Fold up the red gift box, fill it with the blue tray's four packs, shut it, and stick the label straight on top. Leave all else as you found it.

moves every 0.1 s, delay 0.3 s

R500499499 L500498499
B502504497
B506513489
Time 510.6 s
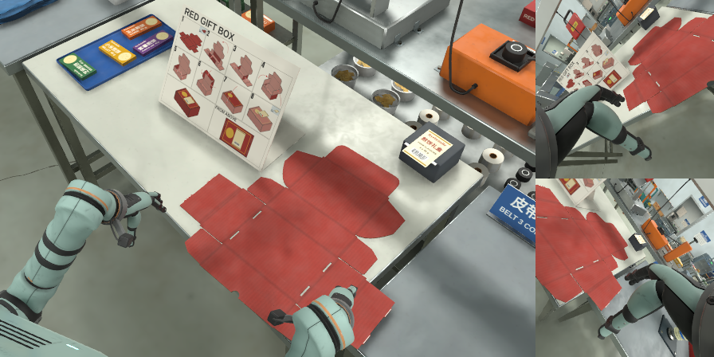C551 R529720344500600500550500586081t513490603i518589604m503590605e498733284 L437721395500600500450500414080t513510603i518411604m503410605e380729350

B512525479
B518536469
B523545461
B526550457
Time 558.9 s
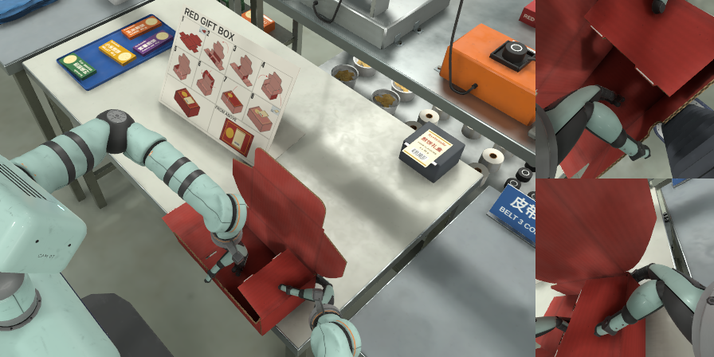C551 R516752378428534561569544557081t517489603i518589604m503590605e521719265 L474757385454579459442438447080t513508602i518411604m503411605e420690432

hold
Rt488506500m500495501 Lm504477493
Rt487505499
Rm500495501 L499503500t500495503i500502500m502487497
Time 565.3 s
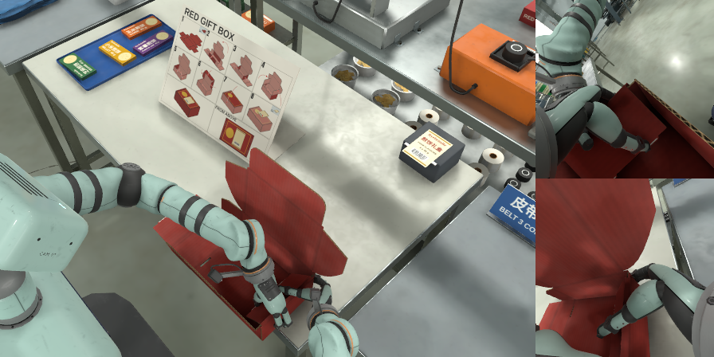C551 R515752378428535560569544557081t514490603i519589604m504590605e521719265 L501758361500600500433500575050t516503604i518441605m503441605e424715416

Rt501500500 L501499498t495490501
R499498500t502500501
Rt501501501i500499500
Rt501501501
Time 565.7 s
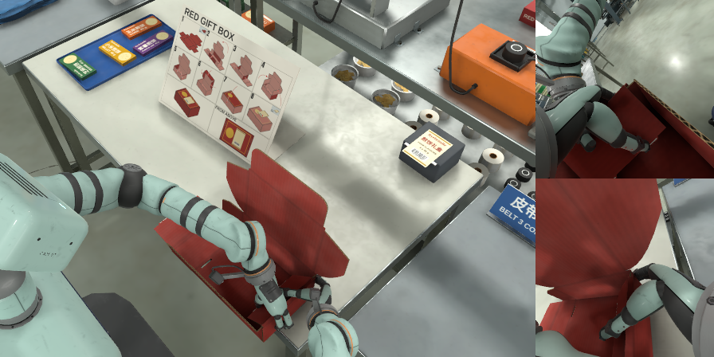C551 R515752378428535560569544557081t511489602i518590604m504590605e521719265 L502758361500600500434499575050t515503604i518441605m503441605e425715415

hold
Ri500499501
hold
R498498500
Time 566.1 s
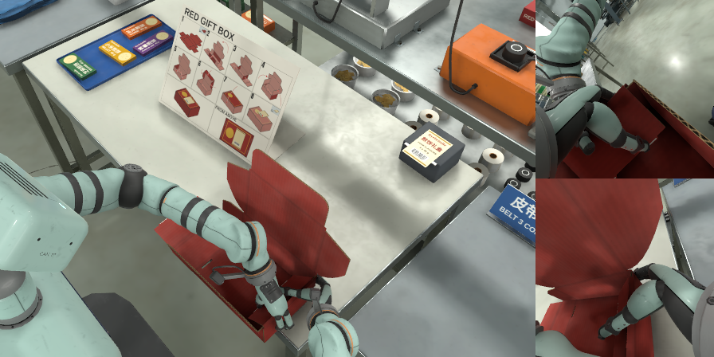C551 R515752378428535560569544557081t512489603i518590604m504590605e521719265 L502758360500600501434499575049t515503604i517441605m503441605e425715415

R497498501i500498501
hold
Ri500497501
hold
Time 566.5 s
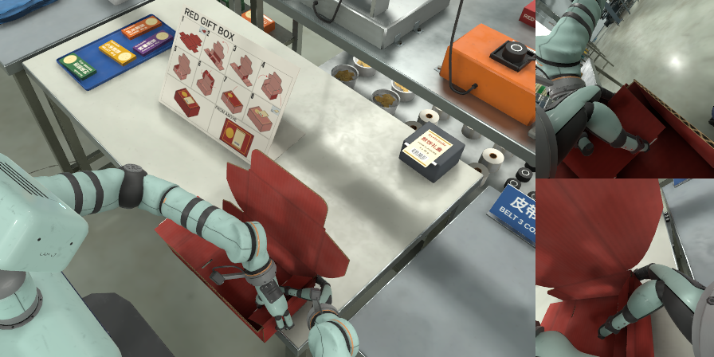C551 R515751378428535560569544557081t513490603i518590604m504590605e521719265 L502758360500600500434499575049t515503604i517441605m503441605e425715415

hold
L499498500
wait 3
Lt494490501
hold
hold
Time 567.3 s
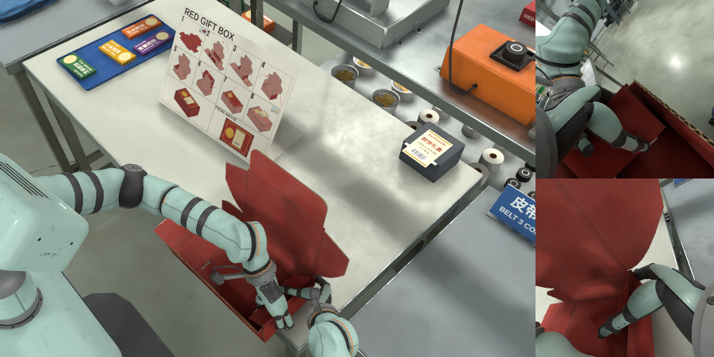C551 R515751378428535560569544557081t513490603i518589604m504590605e521719265 L502758360500600500434499575049t515503604i517441605m503441605e425715415

hold
hold
Ri500499500
L499497500
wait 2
Lt497492500
Ri500498501
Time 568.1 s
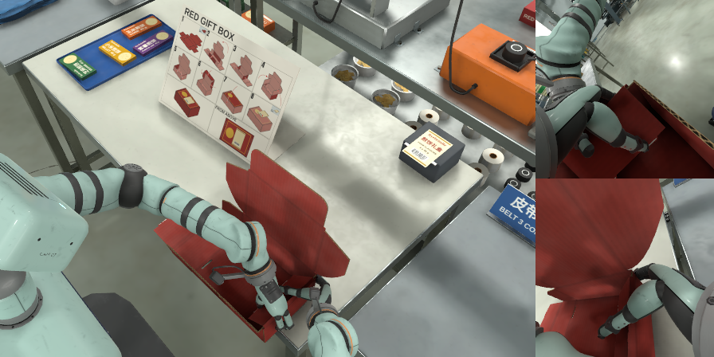C551 R514751378428535560569544557081t513490603i518588604m504590605e521719265 L502758360500600500434499575049t513502605i517441605m503441605e425714415

Ri499496501
Ri499495501
Ri500495501
Ri500496501
Ri500495502
Ri500494502
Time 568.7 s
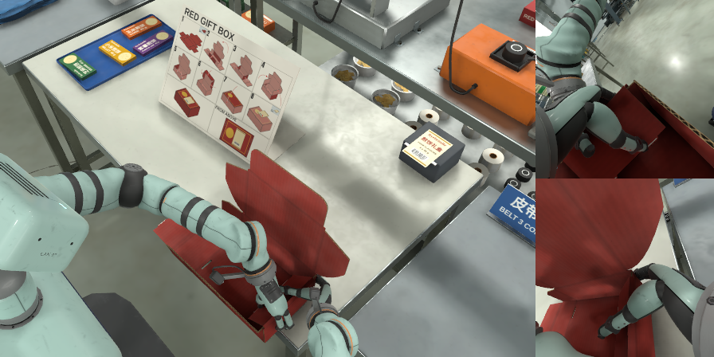C551 R514751378428535560569544557081t513490603i517585605m504590605e521719265 L502757360500600500434499575048t513502604i518440605m503441605e425714415

Ri500495501 L499498500
Lt498492501i500504499
hold
hold
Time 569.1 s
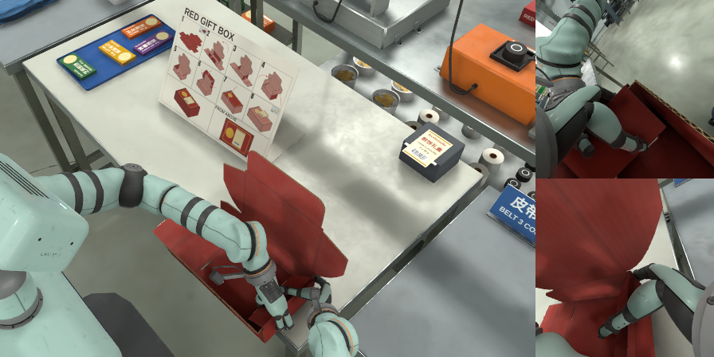C551 R515751379428535560569544557081t513490603i518582606m504590605e521719265 L502757360500600500434499575048t513502604i518440605m503441605e425714415

R498503500
R498508500
R499511500 L499498500t499493500
R499511500t498500500i499497501
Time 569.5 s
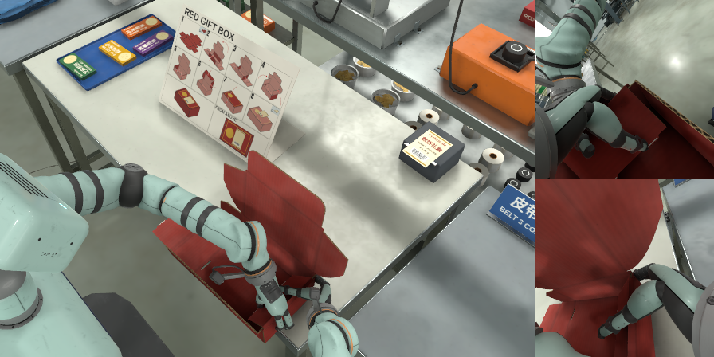C551 R515751379428535560569544557081t513490603i518580606m504590605e521719265 L502757360500600500434499575048t513501604i518440605m503441605e425714415

R498509500t494502501 Lt499492501i500505499m500502500
Rt492505502i499499500 Lt499490501i500507499m500503499
Rt488507502 Lt499489501i500508499m500504499
Rt486509503i500501500 Lt499487501
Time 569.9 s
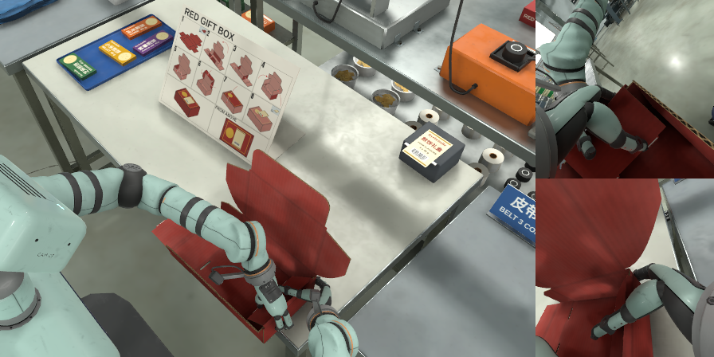C551 R515754379428535560569544557081t521484602i517580606m504590605e521720266 L502757360500600501434499575048t513501604i518440605m503440605e425714415

R498506500t485511503i500501500 Lt500486500i499509498m500504499
Rt485512503
Rt484512503 Lt500485500i499510497m500505499
Rt483513503i500501500 Lt500485500i500511497
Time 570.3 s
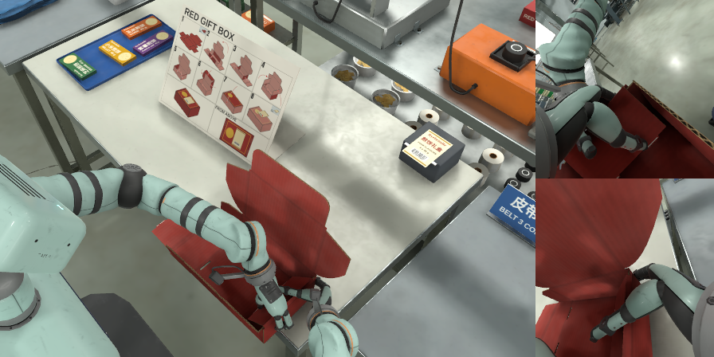C551 R515754379428535559569545557081t521483601i517580606m504590605e521720266 L502757360500600500434500575047t513500605i518441606m503441605e425714415

R498505500t485513503 Lt500484500i500512497m500506498
R500501502t483515503 Lt501483500
R502496503t482515503i501500500
R505492503t484515502
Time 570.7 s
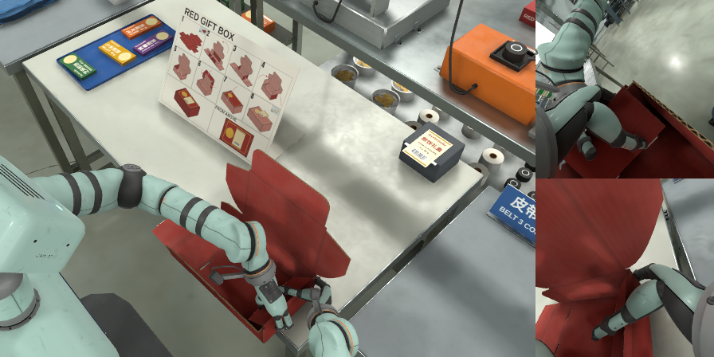C551 R515754379428536560569545556081t519485602i517581606m504590605e521720267 L502757360500600500434500575044t513499604i517441605m503442605e425714415

R508490501503500500500
R511490493i500505499
R514491483t497504501i500507499 L498498499500500500500
R518492477t499501500
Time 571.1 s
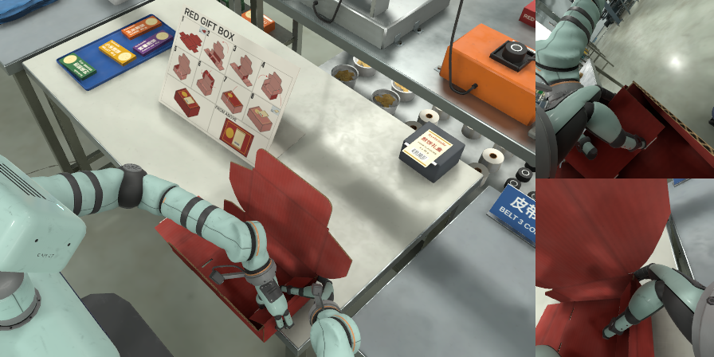C551 R516751380428536560570545556079t505494604i518582606m504590605e522719267 L502757360500600500434500575043t512498605i518442605m503442605e426714415

R519492476t500498500 Lt506485500
R512495484t500497499
R504497494t504494499 Lt507485500
Rt507493499 L498499501
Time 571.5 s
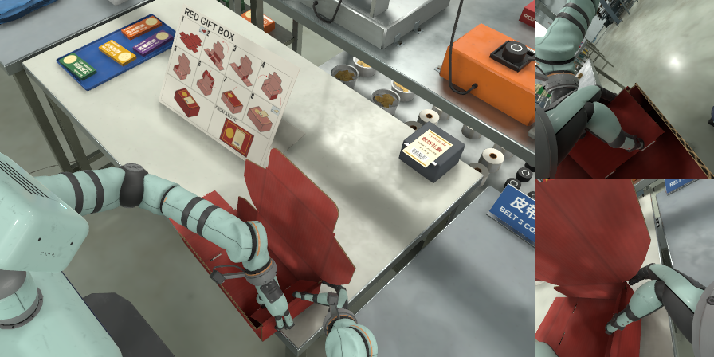C551 R524748373428535561570544557078t506498605i518587605m504590605e523715262 L502757360499600501434499575042t509497604i518443605m503442605e426714415

Rt506494499
R498499500500499499500t504503501i500497501m500497500 Lt503488500i499507498m500503499
R499498497501495496500t502505501i500495501m500495500 L498499500t501496500i500502499m500501499
R500497494501491492500i500496500 L497499501t499500500i500499500m500499500
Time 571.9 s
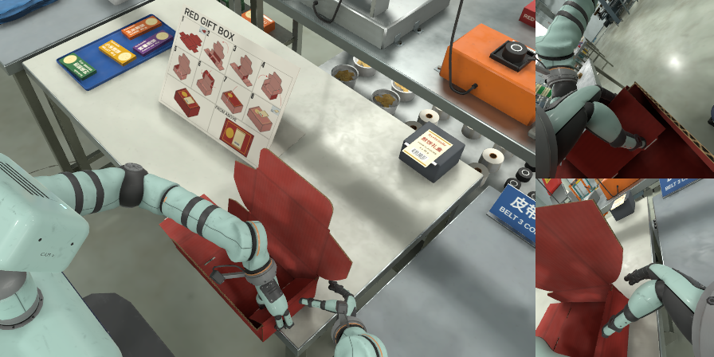C551 R526748370428535560569544557081t510492604i518587605m504590605e523713259 L502757360499600501434499575042t513497605i518443605m503443605e426714415

R501497493501490490500t500503500i500497500m500495500 L497499502t500501500i500499500m500499500
R501496493502490490500t500502500i500498500m500495500 L497499503t500501500i500499500m500498500
R500496493502489490500t500504501m500499500 L497499503t500502500i500499500m500498500
R499497493502489490500t501515501i500491501m500496500 L496499502t500505500i500494500m500493500
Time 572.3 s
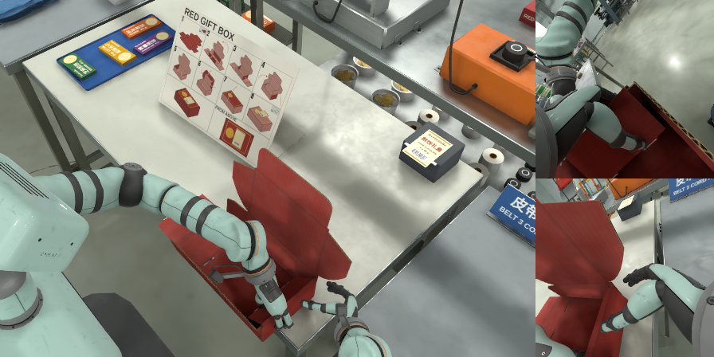C551 R526747368426540554567537564075t512496605i518582606m504585605e523713258 L502757360499600501434499575045t512499604i518441605m503441605e425714416

R499497493501489490500t500503500i500499500m500499500 L496499502t501511499i500481499m500484500
R499496493501489490500t500511500i500494501m500495500 L497497502t501512498i500471498m500477500
R499496493502488489500t500492499i500504499m500501500 L498487501t501509497i500479499m500478500
R499496492502487488500m500501500 L499477500
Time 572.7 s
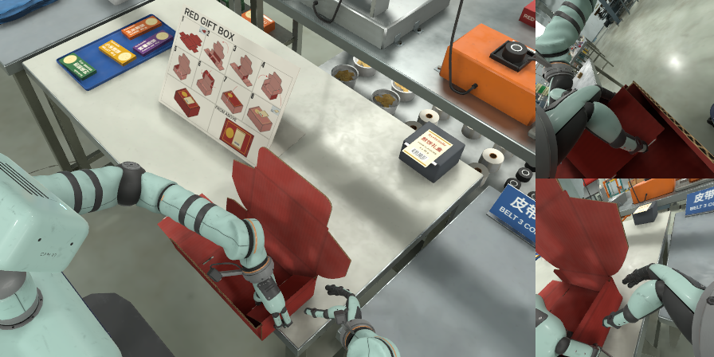C551 R527747365425550543560526575061t513505606i518577606m504581605e523712258 L501757362499600500434499575056t512504604i518436606m503436605e424714416

R498496492502487488500 L499473500i500499500
R497496493503487488500 L498473500t500499500e504489504
R497496493503486488500 L496473503t500498500
R496496493502486488500 L494474509t500496502
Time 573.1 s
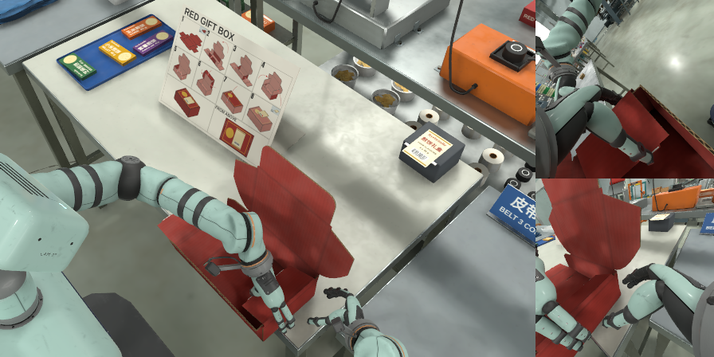C551 R527746361428562531549514586067t513500605i518579606m504580605e524711258 L501751362500600500434499575080t513515601i518411604m503411605e424712418

R496495494502487488500 L488484520501499499500
R496495495502487488500 L483493530501498498500
R495496496502486489500 L480498535501498498500t500498501
R495496496502486489500 L479499536
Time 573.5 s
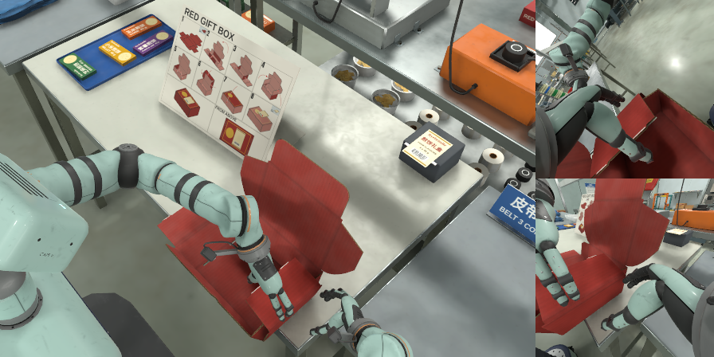C551 R526746357435574519531503595070t513498605i518580605m504580605e524710258 L499740365500600501434499575080t513513602i518411604m503411605e425706422

R495495496503486488500 L480499536501499499500
R495495497503487488500 L480500535502498499500
R495495498502487488500 L480499536502498499500m501500500
R494494498502486488500 L480499536501499498500
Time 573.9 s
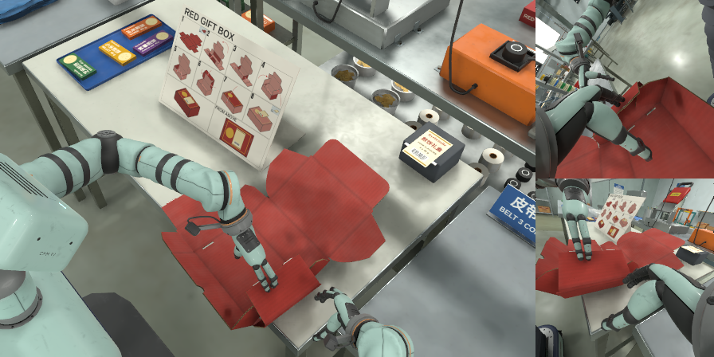C551 R525745355446584510511495599070t513498605i518580605m504581605e525709258 L491740380503600502432500573080t513511603i518411604m503410605e413705430

R494494500502486488500 L481500536501499498500e470500508
R494494501503487488500 L481500535502498499500m500501500e472500506
R494495502503487489500 L481500535502498499500
R494494502502486489500 L481500535501498499500
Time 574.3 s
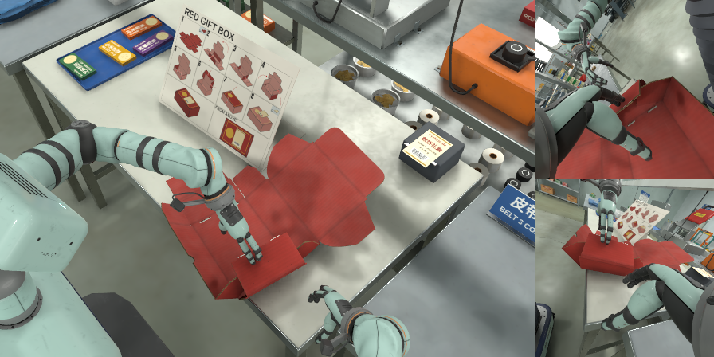C551 R524743354459591504491492599070t513498605i518580605m504581605e526708259 L484740394505600504430501572080t513511603i518411604m504410605e399703436

R494493504502486488500 L481500536501498498500
R493494505503487488500 L480500536502498498500
R493494506503487488500 L480500536m499502501
R492493508502487488500 L481500536502499499500
